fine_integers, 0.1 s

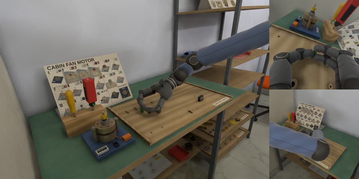R 763 -132 53, 11 89 -44, 94 5 34, 1, tips 0 -13 158, 15 8 159, -15 12 160. Base. Camera 193 267 445, 78 -50 -39, -56 -82 -7
76252,-13238,5279,-13983,-18195,-12278,105,0,-1338,15811,1517,818,15878,-1517,1215,16021,0,0,0

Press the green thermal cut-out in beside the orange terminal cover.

76234,-13078,4324,-14004,-18156,-12380,0,0,-1181,15730,1517,813,15884,-1517,841,15825,-4,-2,-4
